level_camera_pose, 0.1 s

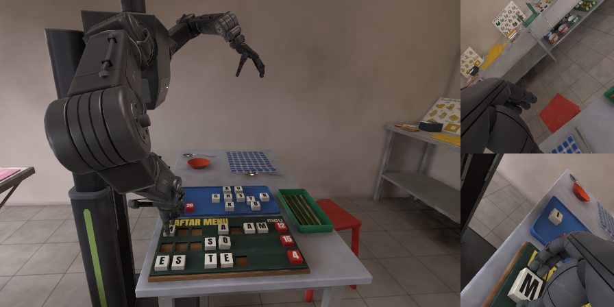R -168 442 609, 0 100 0, -8 0 100, 37, tips 12 14 105, 20 63 105, 5 64 106, -8 35 47, -18 35 43. L 78 12 1012, 0 100 0, -99 0 -11, 81, tips 13 10 103, 18 -89 104, 3 -90 105, -11 -90 102, -24 -88 86. Base. Camera 482, 1 32 95, 100 -3 0
R458610402500600500492500600037t500500500i500500500m500500500r500500500l500500500 L519503503500600500401500489081t500500500i500500500m500500500r500500500l500500500 B500500500

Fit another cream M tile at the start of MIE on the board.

R462606405500600500502500600045t500496500i500505500m500504500r500499503l501499502 L520503503
